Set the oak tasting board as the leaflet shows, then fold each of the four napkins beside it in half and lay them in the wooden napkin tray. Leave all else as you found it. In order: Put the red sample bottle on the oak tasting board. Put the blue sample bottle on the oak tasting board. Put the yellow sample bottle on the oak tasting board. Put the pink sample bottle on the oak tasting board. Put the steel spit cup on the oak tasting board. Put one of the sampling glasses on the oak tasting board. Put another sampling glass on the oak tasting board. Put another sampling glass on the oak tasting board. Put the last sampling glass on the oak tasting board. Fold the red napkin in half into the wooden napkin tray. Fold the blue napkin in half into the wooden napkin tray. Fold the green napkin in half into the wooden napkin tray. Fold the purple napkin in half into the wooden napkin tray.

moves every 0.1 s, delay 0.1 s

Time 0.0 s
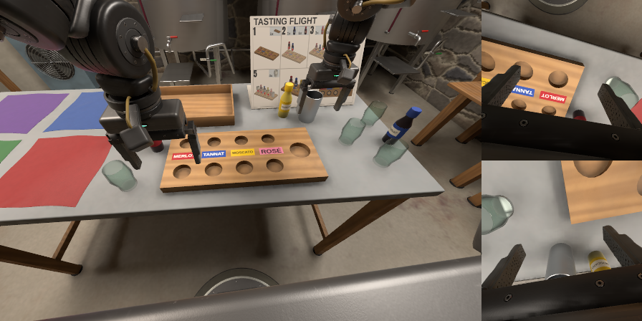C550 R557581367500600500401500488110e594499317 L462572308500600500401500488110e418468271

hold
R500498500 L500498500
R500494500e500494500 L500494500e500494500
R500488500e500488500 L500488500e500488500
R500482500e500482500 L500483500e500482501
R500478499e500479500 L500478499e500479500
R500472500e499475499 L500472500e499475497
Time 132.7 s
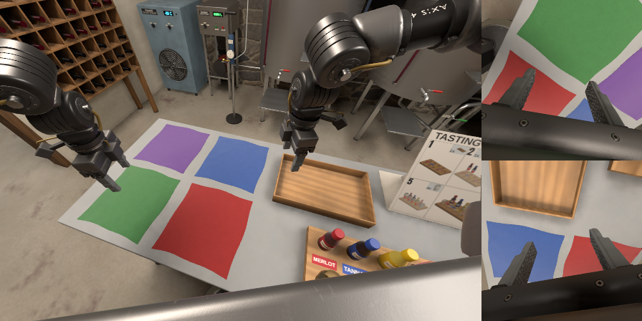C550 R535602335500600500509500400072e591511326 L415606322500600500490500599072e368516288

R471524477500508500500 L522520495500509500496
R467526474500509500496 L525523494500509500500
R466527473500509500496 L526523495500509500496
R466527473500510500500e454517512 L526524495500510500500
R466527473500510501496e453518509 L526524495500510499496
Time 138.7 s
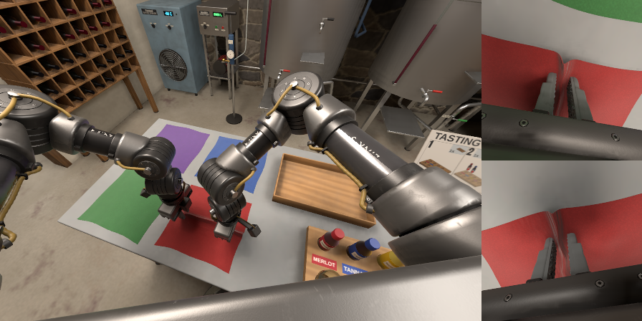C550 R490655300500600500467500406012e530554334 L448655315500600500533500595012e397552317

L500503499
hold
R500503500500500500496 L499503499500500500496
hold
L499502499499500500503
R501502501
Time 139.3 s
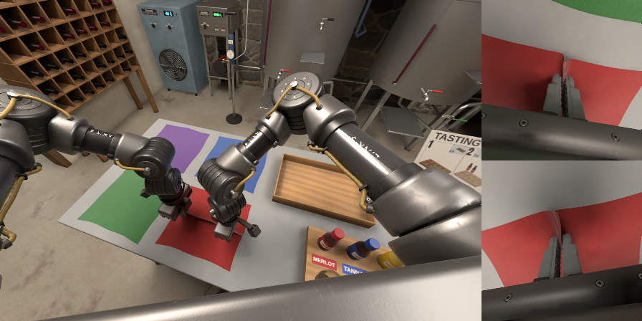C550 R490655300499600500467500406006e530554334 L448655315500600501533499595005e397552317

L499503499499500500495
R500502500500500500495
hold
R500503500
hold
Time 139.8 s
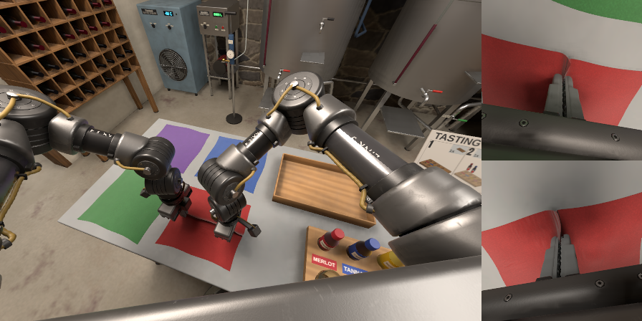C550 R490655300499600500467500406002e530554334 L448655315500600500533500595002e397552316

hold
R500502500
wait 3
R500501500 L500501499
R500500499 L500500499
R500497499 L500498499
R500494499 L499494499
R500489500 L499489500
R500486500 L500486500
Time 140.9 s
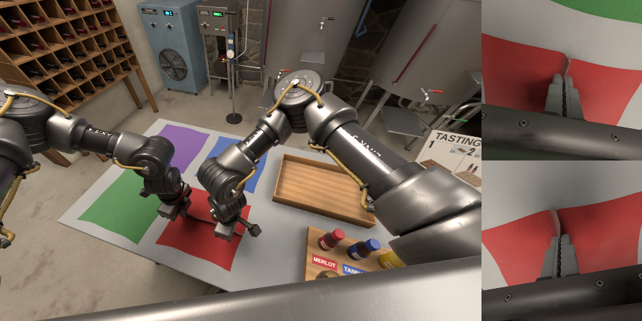C550 R490653300499600500467500406002e530553333 L448653314500600499533500595002e397551316

R501483500 L500483501
R501481501 L500481501
R501478501 L500478501
R501477501 L501477501
R501475501 L501475502
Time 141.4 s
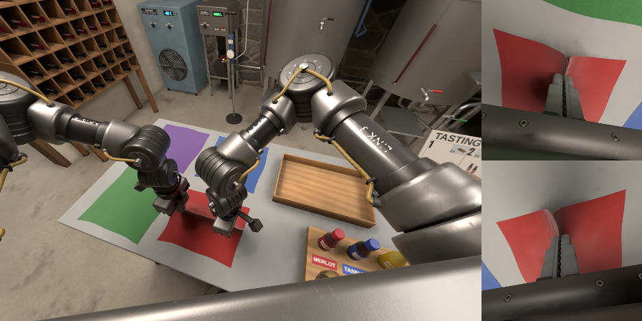C550 R491644300499600500467500406002e532546334 L448644315500600500532500595002e396544315

R501475502 L500475502500501501500
R501475502 L500474502
R500475502e504476497 L500475501e500476496
R501475502 L500475501
R501475501 L501475502
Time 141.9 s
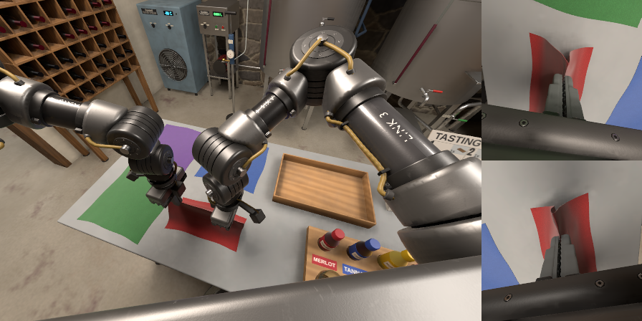C550 R491632301499600500467500406002e534535333 L448632316500600500533500594002e395534314

R501475501 L501475502
R500476502 L501476502
R501481502 L500480501
R501484501 L500484501
R500489501 L500489501
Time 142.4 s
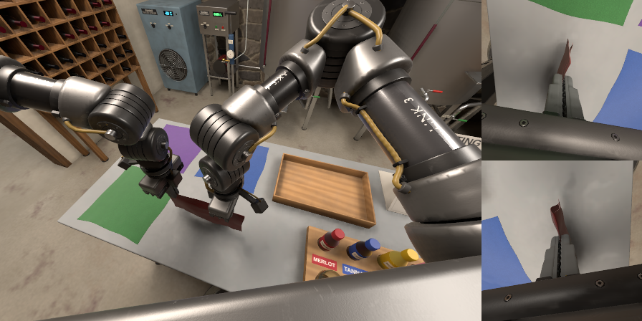C550 R491620302499600500467500406002e538524332 L448620317500600500533500594002e395523311

R500493501 L500493501
R500497500
hold
hold
hold
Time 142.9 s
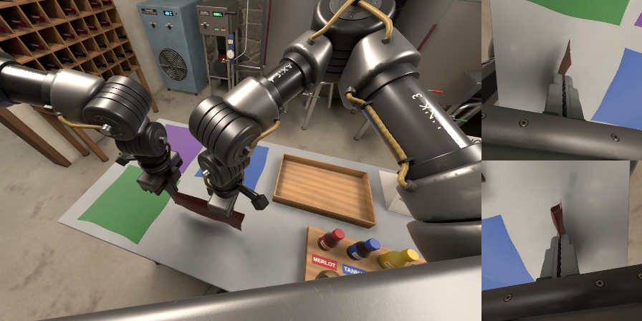C550 R491618302499600500467500406002e538523332 L448618317500600500533500594002e394522310

hold
hold
hold
hold
R501500503500499499500 L501499502500499500500
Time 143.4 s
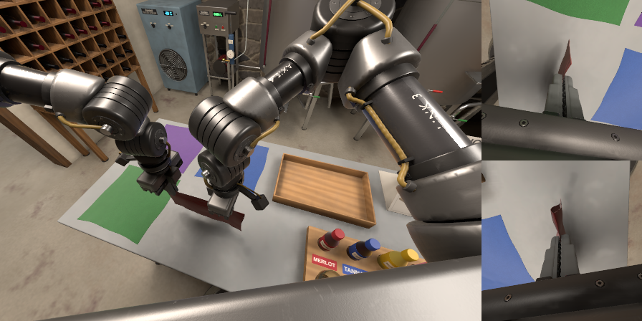C550 R491618302499600500467500406002e538523332 L448618317500600500533500594002e394522310

R502499506 L501499504500498500500
R504498513500497500500 L502498508500497500500
R505498518500496500500 L503498512500496500500
R507497525500494500500 L504497516501494500500
R509496531500493500500e521495503 L505496521501493500500
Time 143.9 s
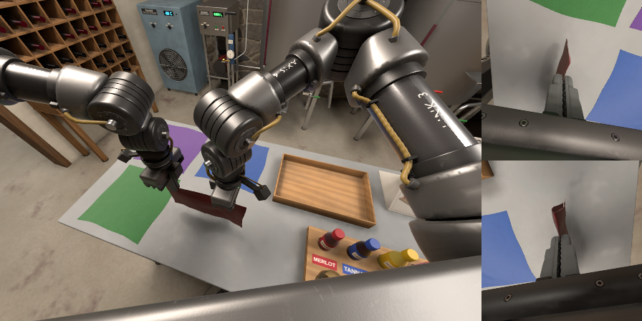C550 R492617308500600500471500404002e541523332 L449617321500600500529500596002e395522310

R510495538500491500500e525494503 L507495525500491500500
R511495543500490500500e524495502 L508494528500490500500e513496504
R512494547500489500500e522496502 L508494531500489500500e515496504
R512494550501489500500e519496501 L509493532501489500500
R511493550501489500500e515496500 L509494532501488500500
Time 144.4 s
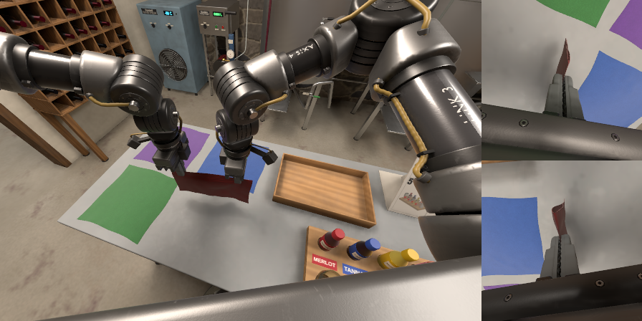C550 R497615328500600499487499401002e552521334 L453615334500600500513500599002e400521312

R511494550501489500500e510495499 L509494532501488500500
R511493549500488500500 L510494532500489500500
R510494550500488500500 L510493532500489500500
R510494550500488500500 L511494532500489500500
R510494550501489500500 L511494532501488500500
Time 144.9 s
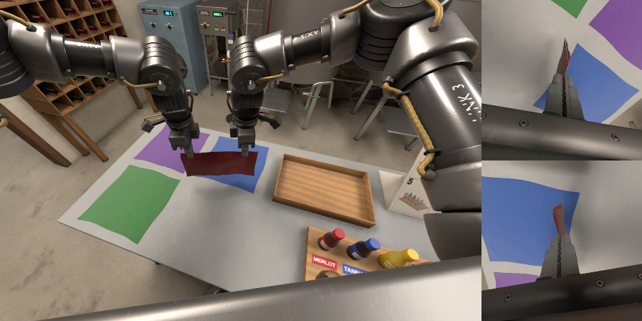C550 R503612355500600499508499400002e557519334 L458611351500600500492500600002e412521316

R509494549501489500500 L511494531501489500500
R508494546501489500500 L511494530501489500500
R507495541501490500500 L510495527500490500500
R506495536501491500500 L509495524500491501500
R505496529501493499500 L507496519500494501500
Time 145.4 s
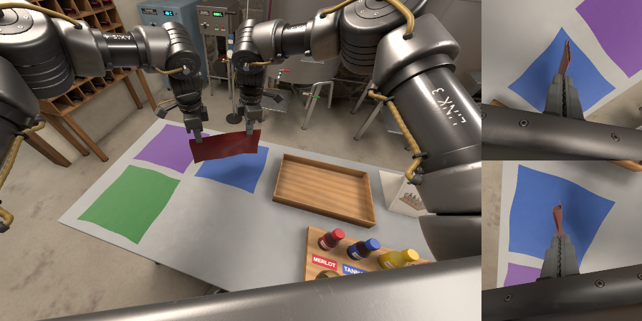C550 R507609375500600499524500403002e551520333 L463609364500600500476500597002e422523319

R504497524501494499500 L506496514501495500500
R502498516 L504498509501496500500
R501498510500498500500 L502498506
hold
hold
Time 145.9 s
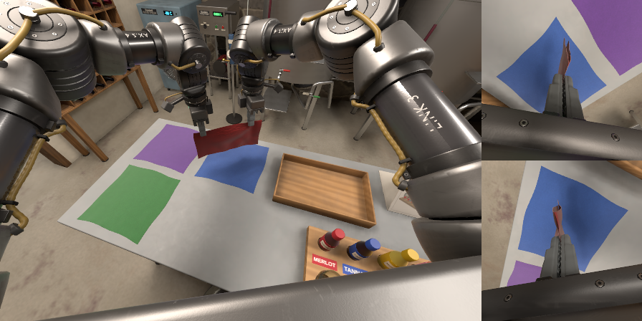C550 R508608384500600500531500405002e544523333 L465608370500600501469499595002e431524320

L500500500
hold
hold
R500500500
B500500499
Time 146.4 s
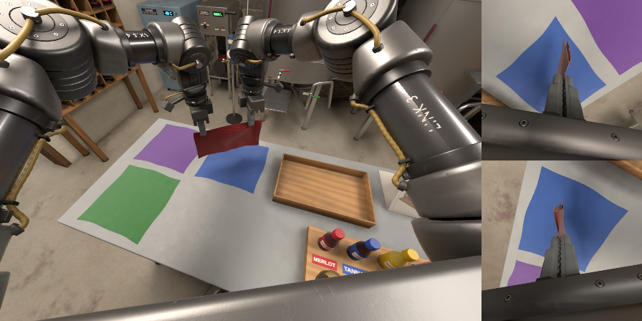C550 R508608384500600500531500405002e544523333 L465608370500600501469499595002e431524320

B500500491
B500500478
L501500500 B500500463
R504500500 L503500500 B500500451
L504500500 B500500440
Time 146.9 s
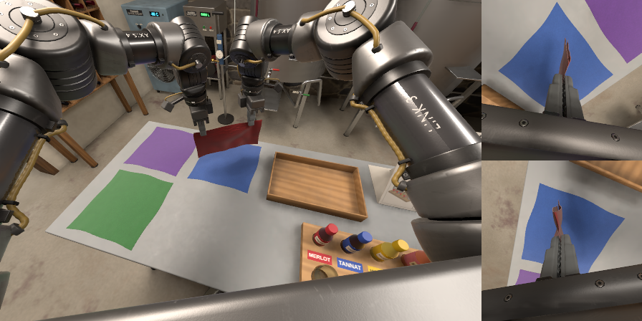C550 R508608384500600500531500405002e542523334 L465608370500600501469499595002e430524319

B500500431
B500500425
R501499499 L501499500 B500500422
B500500420
B500500422
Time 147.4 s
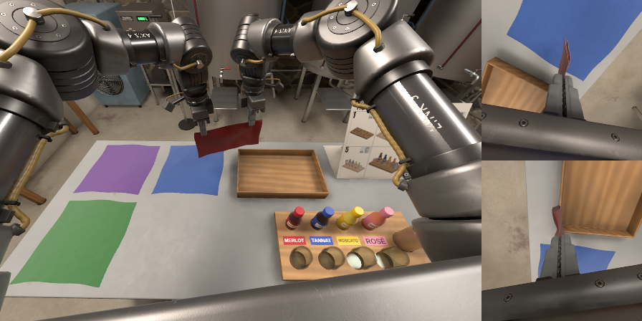C550 R509608384500600500531500405002e541523334 L466608370500600501469499595002e429524318

B500500426
B500500432
B500500440
L498500499 B500500452
L498500499 B500500465
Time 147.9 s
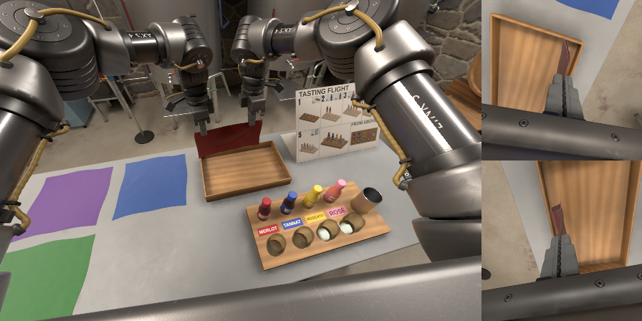C550 R508608384500600500531500405002e542523334 L466608370500600501469499595002e430524318

R498500500 B500500479
R497500500 L497500499
R496500500 L496500499
hold
hold
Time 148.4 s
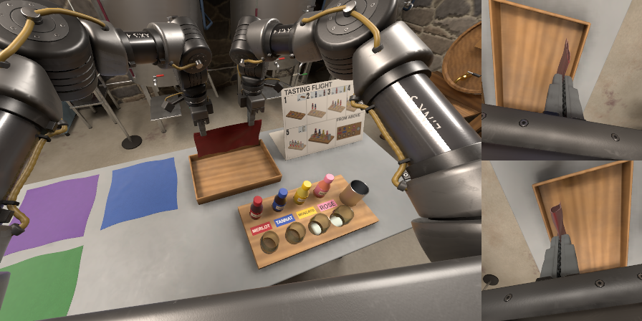C550 R508608384500600500531500405002e544523333 L465608370500600501469499595002e431524320

L501499500
hold
hold
hold
hold
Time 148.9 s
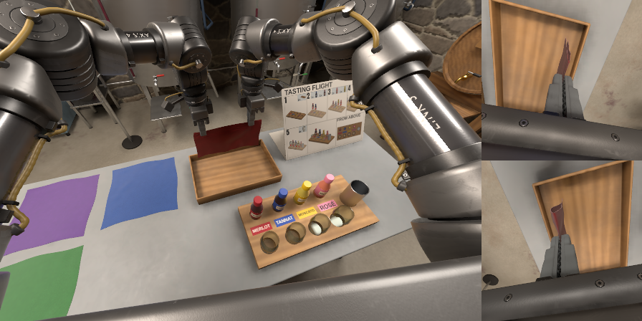C550 R508608384500600500531500405002e543523333 L465608370500600501469499595002e431524320

hold
hold
hold
hold
hold
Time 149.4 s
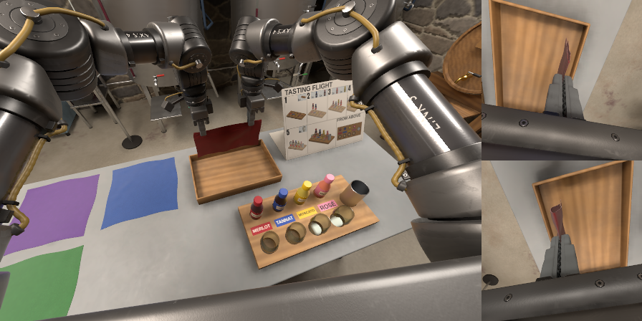C550 R508608384500600500531500405002e543523333 L465608370500600501469499595002e431524320

hold
hold
R500502500 L500502500
R500504500 L500504500
R500508500 L500508501e501501500
R500511501 L500512501
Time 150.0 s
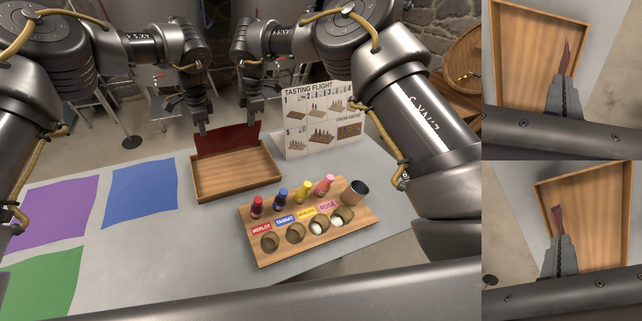C550 R508609384500600500531500405002e543524333 L465609370500600501469499595002e431525320

R500516502 L500516502
R500519502e501519505 L500520502
R500521501e502519505 L500521502
R501521499 L501521500
R502519497 L502519497
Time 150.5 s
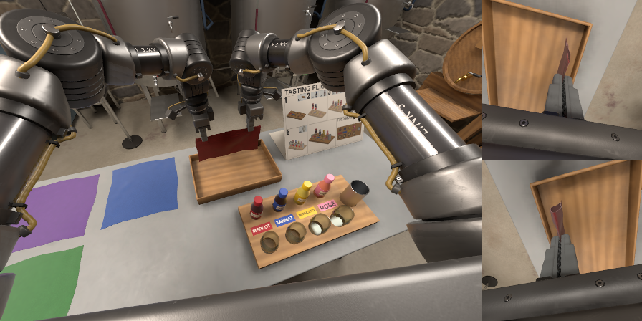C550 R508616385500600500531500405002e543530335 L465616371500600500469499595002e432529321

R503516494 L503517493
R503514490 L503514490
R504513488 L504513488
R504512486 L504512486499500499500
R505512486 L504513485
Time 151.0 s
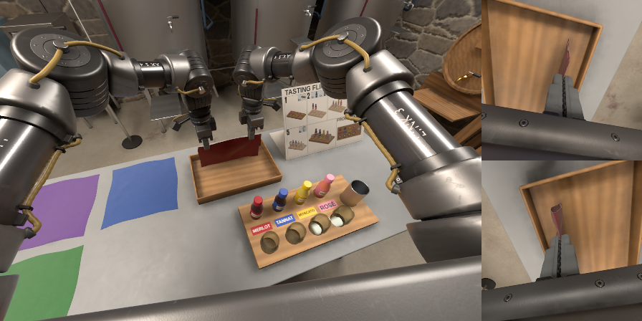C550 R509625381500600500531500405002e547534336 L466624368500600501469499595002e430534322

R505512485 L504512485
R505513485 L505512485
R505513485 L505513486
R505513486 L505513485
R504513486 L504513486
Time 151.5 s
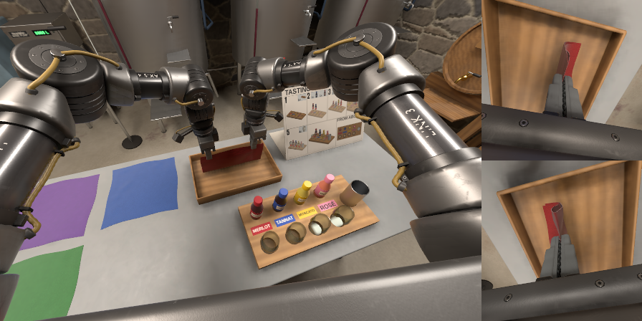C550 R511631374500600500531500405002e555536338 L469631361500600500469500595002e426538322

R504513486 L504513486
R504513486 L504513486
R504513486 L504513487
R504513488 L504513488
R504513488 L504513488
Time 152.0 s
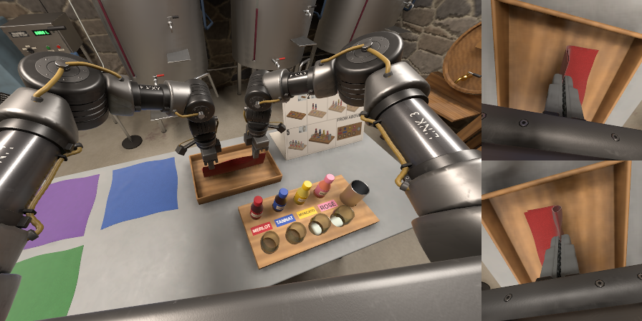C550 R513637368500600500531500405002e560539339 L471637354501600500469500595002e425542323

R504514489 L504513488
R504513489 L503513489
R503513490e505505500 L503514490e501506502
R503513490e502504500 L503514490
R503513490e504506501 L503513490
